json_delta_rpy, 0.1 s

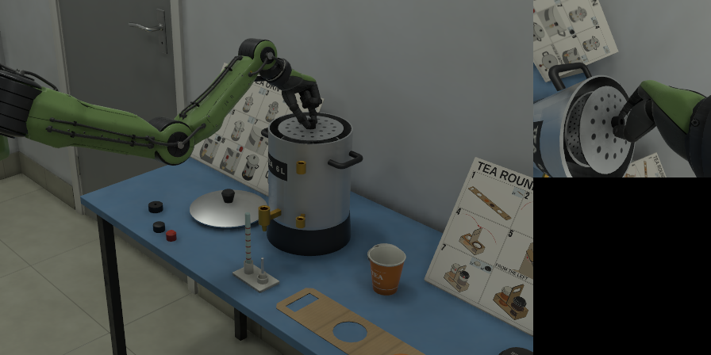R 720 -388 307, 6 -46 -88, 99 11 1, 9, tips 15 29 124, 15 62 125, 7 45 63, -10 43 56. Base. Camera -728 -1382 1026, 71 55 -44, 61 -79 -1

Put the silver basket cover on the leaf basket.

{"arm": {"position": {"x": -0.1, "y": 0.3, "z": -4.2}, "grip": 0.00}}
